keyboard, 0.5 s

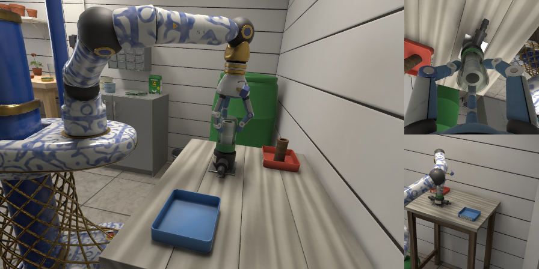R 90 174 601, 0 100 0, -94 0 34, 47, tips 0 -30 146, 29 15 146, -27 16 146. Camera 1150, 2 32 95, 100 -7 0

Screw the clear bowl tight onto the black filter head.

> a1 f1 s1 e60 x15
